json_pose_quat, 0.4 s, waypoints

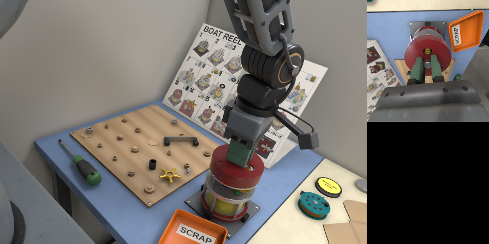R 485 -118 137, 0 0 -100, -99 -12 0, 17. Base. Camera 58 -277 455, 70 49 -52, 64 -75 15
{"arm": {"position": [0.485, -0.118, 0.137], "rotation": [0.003, -0.748, 0.664, 0.000], "gripper": 0.017}, "base": [0.000, 0.000, 0.000]}

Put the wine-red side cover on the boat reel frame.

{"arm": {"position": [0.485, -0.118, 0.128], "gripper": 0.010}}
